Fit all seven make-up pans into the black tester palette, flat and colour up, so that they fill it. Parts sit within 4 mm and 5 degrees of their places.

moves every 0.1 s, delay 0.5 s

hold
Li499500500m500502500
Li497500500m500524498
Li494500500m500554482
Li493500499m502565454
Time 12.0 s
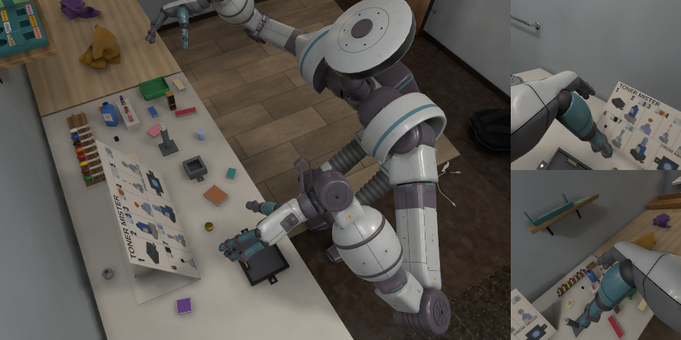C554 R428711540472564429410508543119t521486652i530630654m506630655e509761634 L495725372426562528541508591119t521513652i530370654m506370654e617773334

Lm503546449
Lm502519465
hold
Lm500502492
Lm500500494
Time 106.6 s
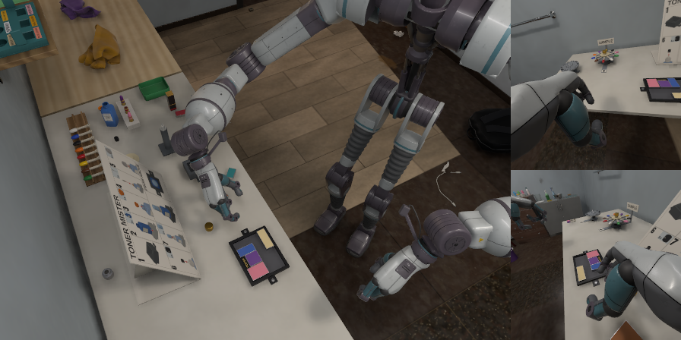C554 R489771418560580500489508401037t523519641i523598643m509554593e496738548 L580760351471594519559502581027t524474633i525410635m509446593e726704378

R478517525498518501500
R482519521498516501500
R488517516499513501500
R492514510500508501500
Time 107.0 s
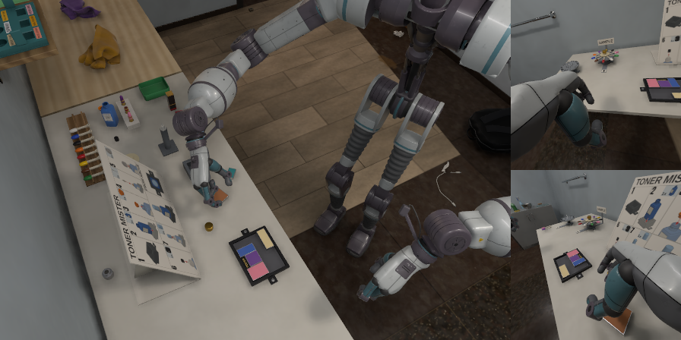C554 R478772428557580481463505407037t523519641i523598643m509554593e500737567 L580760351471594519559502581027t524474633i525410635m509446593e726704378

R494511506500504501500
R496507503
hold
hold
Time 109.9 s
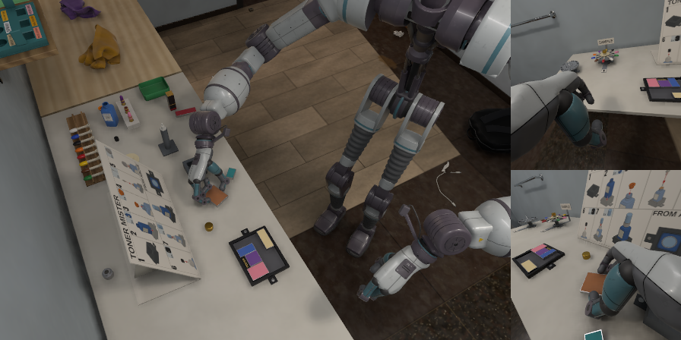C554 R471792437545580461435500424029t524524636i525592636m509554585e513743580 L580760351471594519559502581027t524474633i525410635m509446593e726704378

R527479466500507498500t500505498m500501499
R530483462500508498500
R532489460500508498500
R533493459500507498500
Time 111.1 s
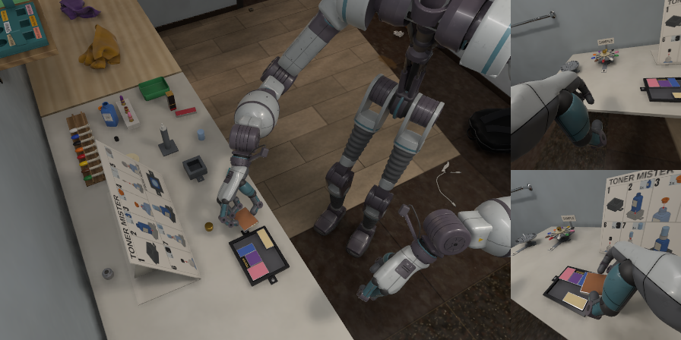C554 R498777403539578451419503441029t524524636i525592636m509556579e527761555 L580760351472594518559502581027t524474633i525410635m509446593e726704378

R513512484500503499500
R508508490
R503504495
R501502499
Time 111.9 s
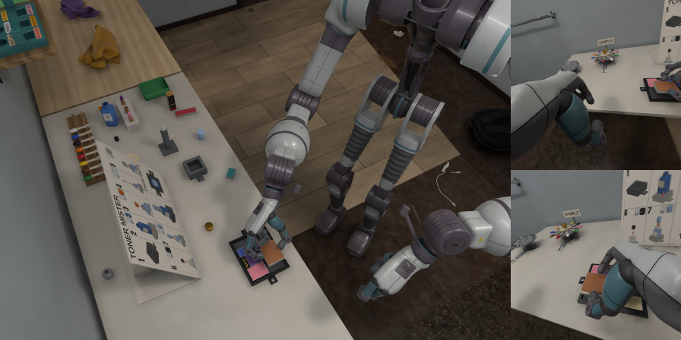C554 R517784380534577446411506454029t524524636i525592636m509556579e550771529 L580760351471594518559502581027t524474633i525410635m509446593e726704378

R503506497502501500500e492498500
R503508497503501500500e489497499
R503507497e490497499
R502508498501500500500e494498500
R501508499501500500500
R500506500
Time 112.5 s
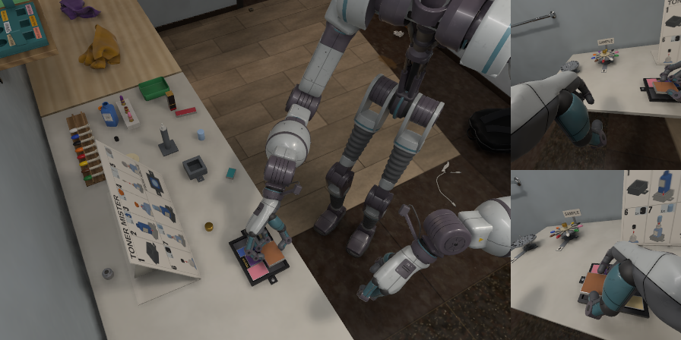C554 R517784380534577446411506454029t524524636i525592636m509556579e550771529 L580760351471594518559502581027t524474633i525410635m509446593e726704378

hold
R499501501
R498500500
R498501500
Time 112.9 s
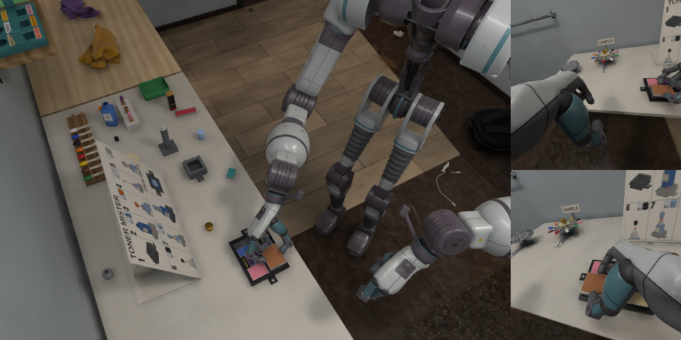C554 R518788379533578448411507455029t524524636i525592636m509556579e546770529 L580760351471594519559502581027t524474633i525410635m509446593e726704378

R498500500
R499501501500500503500
R501501500501500506500
R503503500502500509500
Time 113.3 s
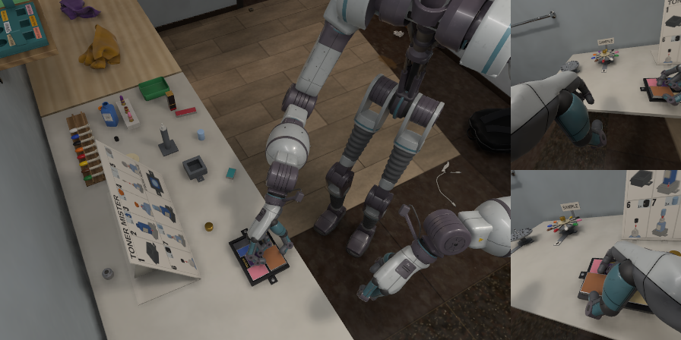C554 R518789379533579448411508455029t524524636i525592636m509556579e546770529 L580760351471594518559502581027t524474633i525410635m509446593e726704378

R502502500502500510500t500506496i500495499
R502502500501500507500
hold
hold
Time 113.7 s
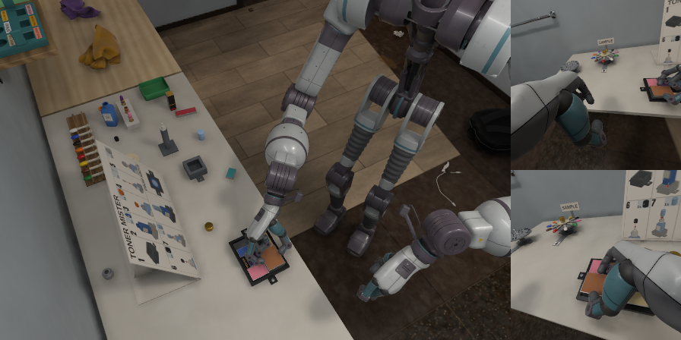C554 R517790379533579448411507455029t524524636i525592636m509556579e546770529 L580760351471594518559502581027t524474633i525410635m509446593e726704378

R499500500
hold
hold
hold
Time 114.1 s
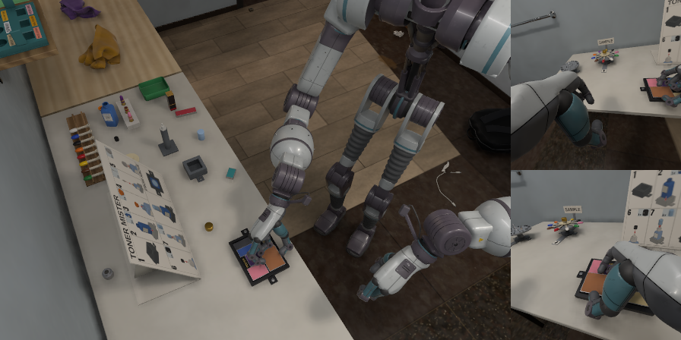C554 R518791379522584450411497455029t524524634i524592636m509556579e548771529 L580760351471594519559502581027t524474633i525410635m509446593e726704378

R499499500
R499499499
hold
R499500499
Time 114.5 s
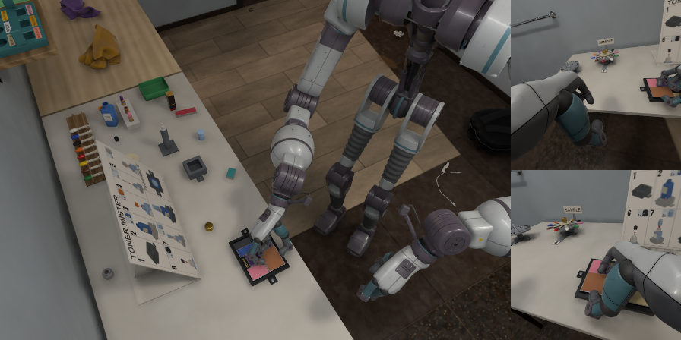C554 R517791379522584450411496455029t525525634i524593636m509556579e548771529 L580760351471594518559502581027t524474633i525410635m509446593e726704378

hold
hold
R500500499t500503499i501497499
Rt501500500i500499500
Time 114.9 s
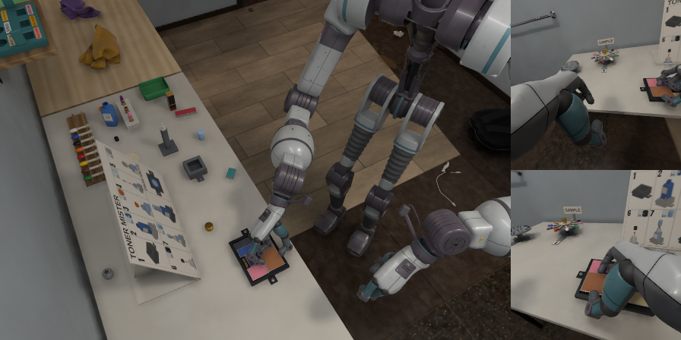C554 R517791379522584450411496455029t525525634i524593636m509556579e548771529 L580760351471594518559502581027t524474633i525410635m509446593e726704378

R500499499t500499500i500501501
R500497499i499501502
R500495500t499499500
R500495500t499498502i499500500m500499503
R500495500i500500499m500499508
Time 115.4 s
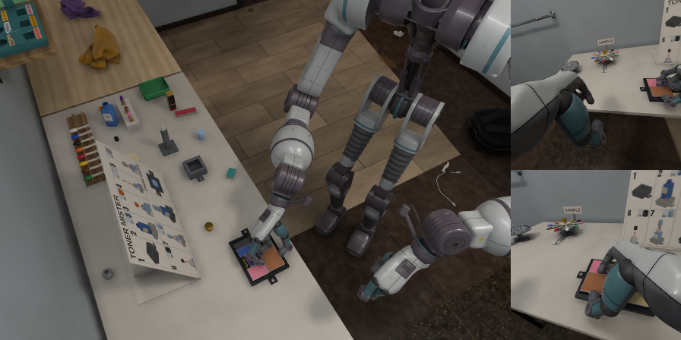C554 R517791379522584450411496455029t525525634i524593636m509556579e548771529 L580760351471594518559502581027t524474633i525410635m509446593e726704378

R500494500m500498509
Rm500500509
Rm500500506
Rm500501504
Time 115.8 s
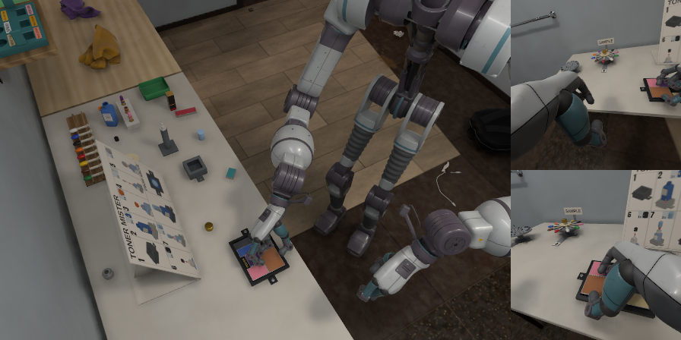C554 R517789378522583449411496455031t525523634i524594638m509555579e548771528 L580760351471594518559502581027t524474633i525410635m509446593e726704378

R501500500
hold
hold
R500494500
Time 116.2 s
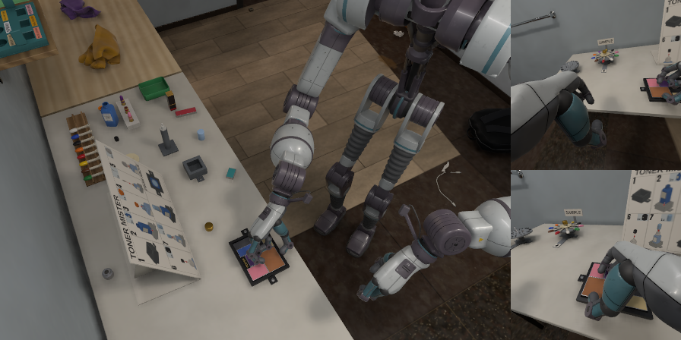C554 R517788378522583450411496455031t524522636i524594637m509554589e548770528 L580760351471594518559502581027t524474633i525410635m509446593e726704378

R499489502t500502498i501498498e495498500
R497487508500502500500t500505498i501495498e496499505
R494491517500504500500t500505498
R491495529500507499500i500496500
R487496539500509499500i501495500
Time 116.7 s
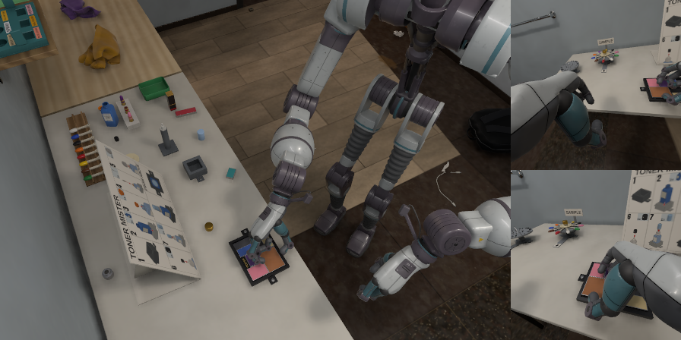C554 R517788378522584450411496455032t524522636i524594637m509555592e548771528 L580760351471594518559502581027t524474633i525410635m509446593e726704378

R485499546500511499500t500502500e514504535
R484500550499512499500t500504500i500497500e516503538
R484501551499513499500t500504500e519502538
R483501551500514499500t500500499i500499499e521500536
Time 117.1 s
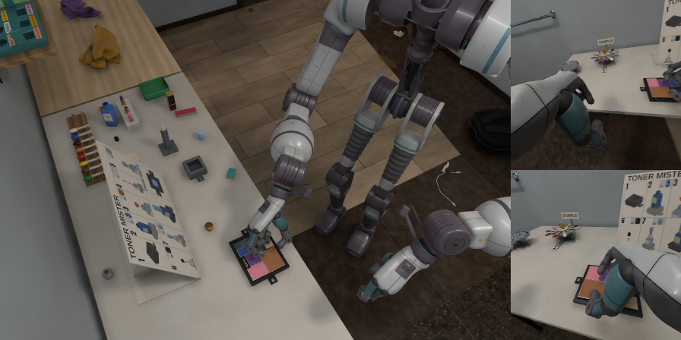C554 R516783383520583449409496458025t524526634i525589635m509555592e547770530 L580760351471594519559502581027t524474633i525410635m509446593e726704378

R483501551500514499500t500501499i500496499m500500498e521499534
R483502551500513499500t500501500i500499500m500500501e521499534
R484503551500513499500t500501500i500499500m500500501e522498533
R484501551499513499500t500501500i500502500e523497531
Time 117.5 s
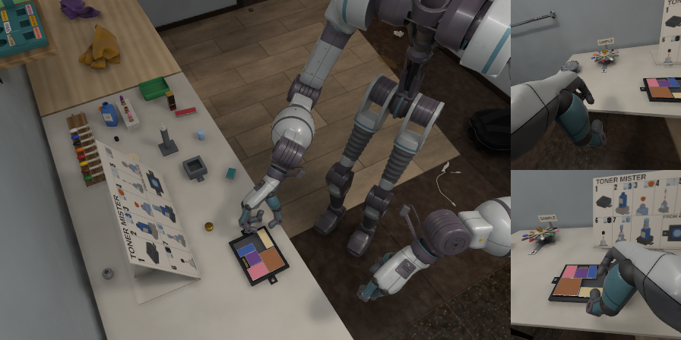C554 R509782402513582445404497473020t524530633i525585635m509555592e552772544 L580760351471594519559502581027t524474633i525410635m509446593e726704378

R484501551499514500500t500501500e523495530
R484503552500514500500
R483501551500513500500
R484503550500513499500
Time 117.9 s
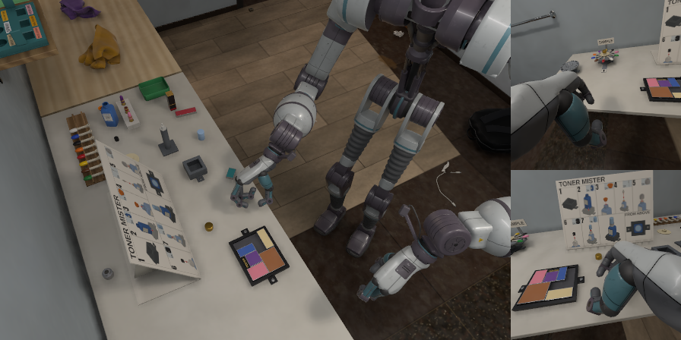C554 R502782422504582443400499491017t524531633i526582635m509554592e560772559 L580760351471594519559502581027t524474633i525410635m509446593e726704378

R487503543500511499500e520494520
R489503534500509500500e514494516
R492504522e508495512
R496505513500502500500e505497508
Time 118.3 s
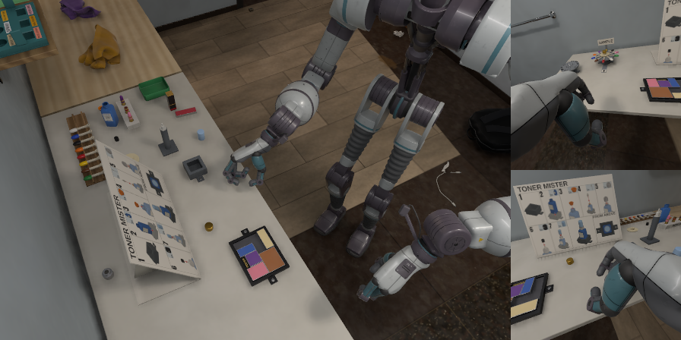C554 R494782443493581442401499510017t524533633i526584635m509555593e569770572 L580760351471594518559502581027t524474633i525410635m509446593e726704378

R498503506500501500500e502499504
R499501502
hold
hold
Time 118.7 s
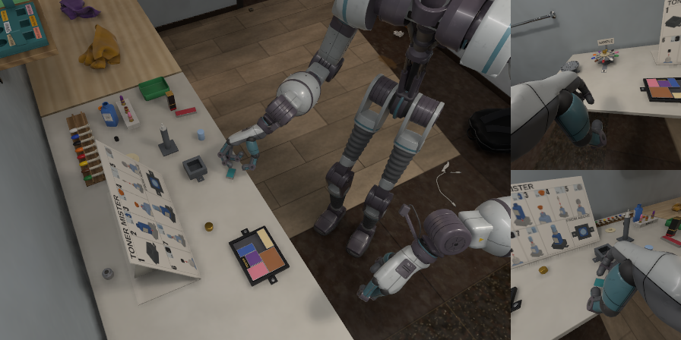C554 R489782459486581442403500524017t524533633i526584635m509555593e577767581 L580760351471594518559502581027t524474633i525410635m509446593e726704378

hold
R495506498
R490512497500499500500
R488517496
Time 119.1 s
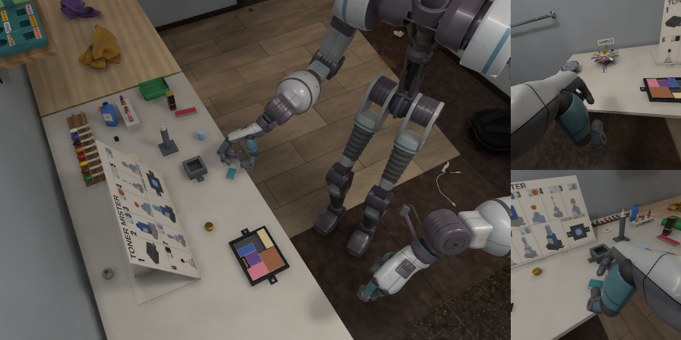C554 R488784461485581443403500525017t524533633i526584635m509555593e578766584 L580760351471594518559502581027t524474633i525410635m509446593e726704378

R490517497500499500500
R495514498
R498509500t500501500i500499500e498498502
R500505500t500505500i500496500e499498502
Re499499501
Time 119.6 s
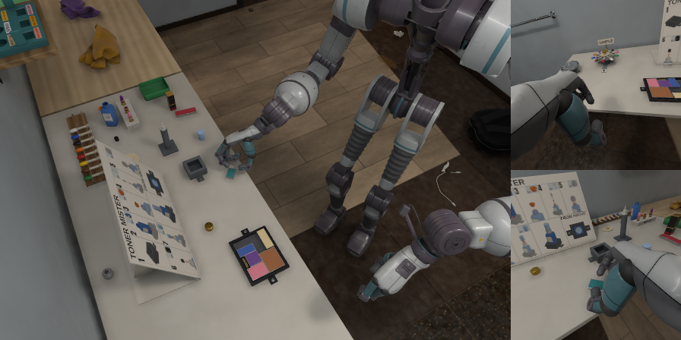C554 R485787460486581443403500524017t524533633i526584635m509555593e577766583 L580760351471594518559502581027t524474633i525410635m509446593e726704378

Ri501496500
R500500500i501496500
R500500500t500496500i500500501
Rt500499499i500499499m500500499
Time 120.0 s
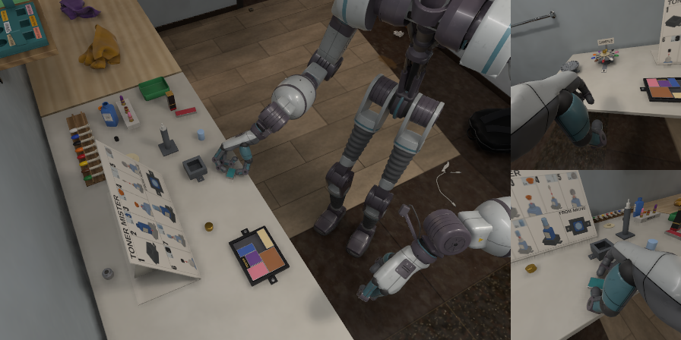C554 R483792460486581442403500523016t524533633i526584635m509555593e576767582 L580760351471594518559502581027t524474633i525410635m509446593e726704378

Rm500499496
Rt500502499i500498499
Rm500500496
Ri500498500m500500496
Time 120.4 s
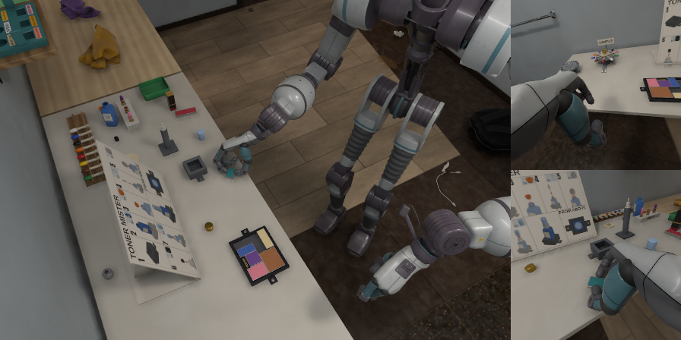C554 R483792460486581442403500524010t524537633i527579635m509555593e576766583 L580760351471594518559502581027t524474633i525410635m509446593e726704378

Rt500502500m500500496
Ri500497500m500500497
Rm500501497
Rt500503499
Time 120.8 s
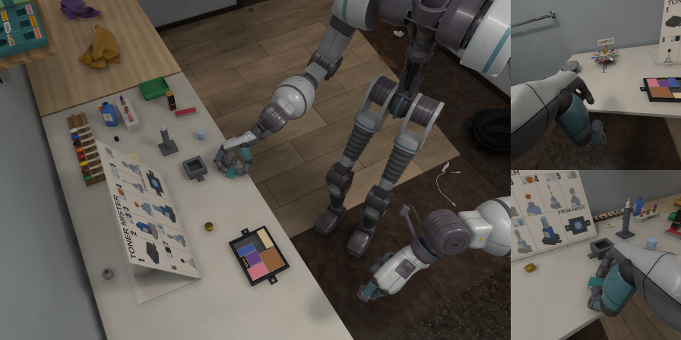C554 R483792460486581442403500524010t524536632i526579634m509554589e576766583 L580760351471594518559502581027t524474633i525410635m509446593e726704378

hold
hold
hold
hold
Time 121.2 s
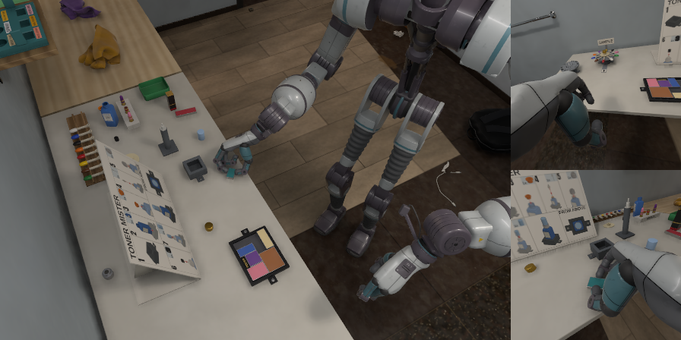C554 R483792460486581442403500524010t524536633i526578635m509554585e576766583 L580760351471594518559502581027t524474633i525410635m509446593e726704378

hold
R500495500
R500489499500499500500i501497498m500500499
R501483493500498501500i501496498m500500498
R504481486501496501500t500502500i500497499m500500499
R508479475501493501500m500500501
R510478466500490502500i500498499e474502488
R512479457500487502500
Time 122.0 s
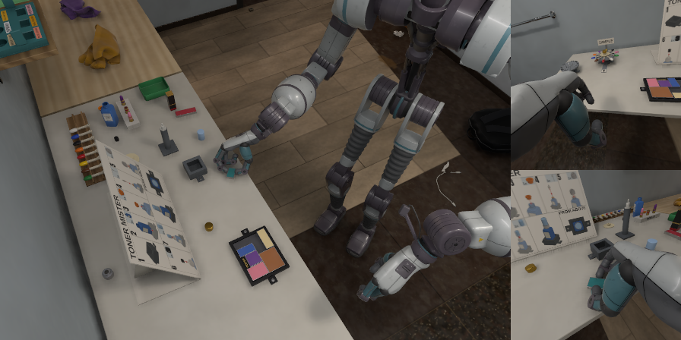C554 R483791460486581442403500523010t524536633i526578635m509555583e576766583 L580760351471594519559502581027t524474633i525410635m509446593e726704378

R513482453500486503500t500503499
R515488449500485503500i501497499
R516493448500485503500t501504498i501496498m500500499e474503473
R516497447499486502500m500500497e474502472
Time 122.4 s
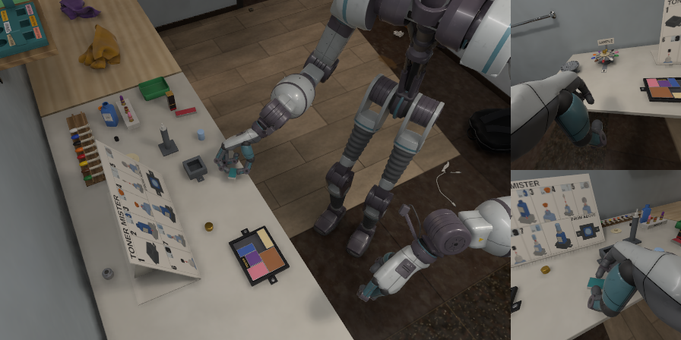C554 R486783452489581442401498516010t524536633i526578635m509555582e571767580 L580760351471594518559502581027t524474633i525410635m509446593e726704378

R516499447499486502500t501505498i501495498
R516503447499485502500t500506498m500501497
R515505448499485503500
R515511449498485503500e479499472
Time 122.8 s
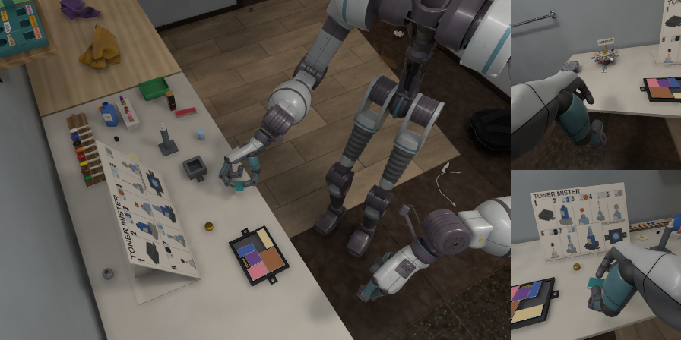C554 R492777433497581442400494497010t524536633i526578635m509555583e560769571 L580760351472594518559502581027t524474633i525410635m509446593e726704378

R515516451498486502500e481498474
R512519459498488502500e485498478
R509517469498491502500e490498483
R506516481499495501500
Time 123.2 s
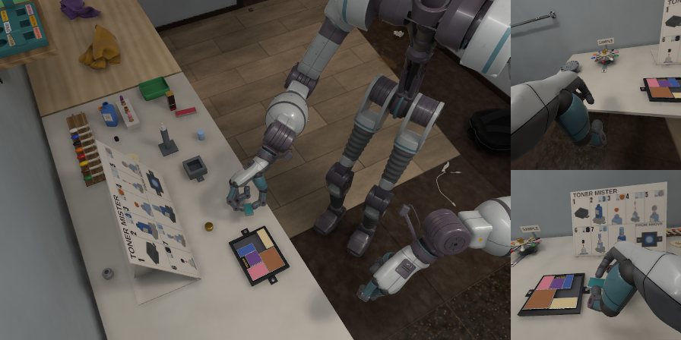C554 R499778412507581442403491477010t524536633i527578635m509556579e551769558 L580760351472594518559502581027t524474633i525410635m509446593e726704378

R504511489
hold
Rt501504499i500496498
Rt501502499i500498499m500499501
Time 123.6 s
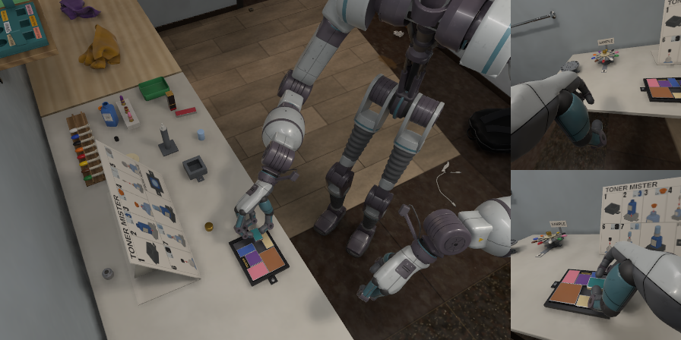C554 R505784393514581443409487460011t524536633i527578635m509556579e543769547 L580760351471594518559502581027t524474633i525410635m509446593e726704378

Rm500499503
Rm500499503
Rm500500503
hold
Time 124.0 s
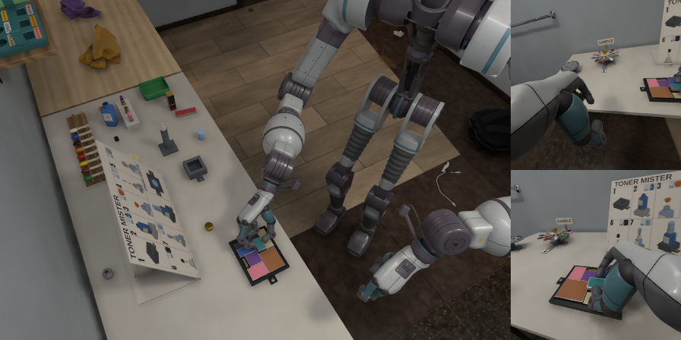C554 R507788389516580443411487457011t524536633i527578635m509556579e543769543 L580760351471594518559502581027t524474633i525410635m509446593e726704378

hold
R500503500500500501500
R500506500501500502500
R501506500501500502500
